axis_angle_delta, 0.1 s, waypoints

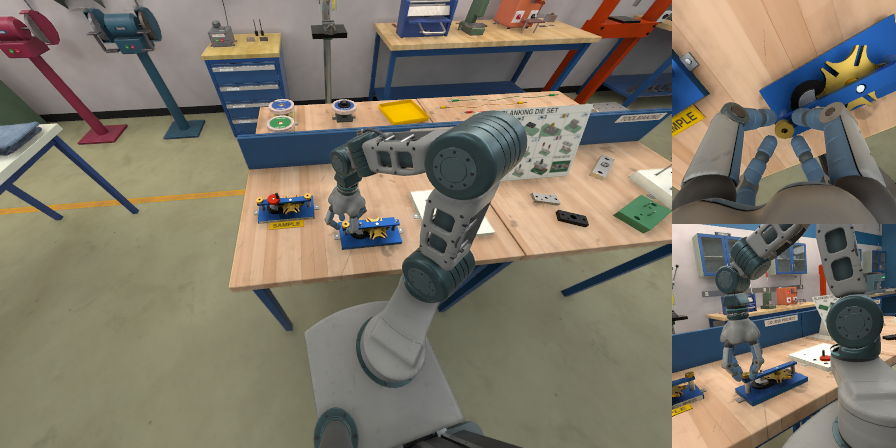R 440 0 82, 0 0 -100, -99 -14 0, 36, tips 0 -27 157, 28 0 158, 0 28 158, -27 0 157. Base. Camera 11 144 684, 58 -15 -80, -25 -97 0

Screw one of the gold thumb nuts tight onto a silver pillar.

position: 0.0 0.0 0.0; rotation: 0.02 -0.03 -1.00 1.0; gripper: 3.3; thumb: 0.0 0.3 0.0; index: -0.3 0.0 0.0; middle: 0.0 -0.3 0.0; ring: 0.3 0.0 0.0
base: 0.0 0.0 0.0
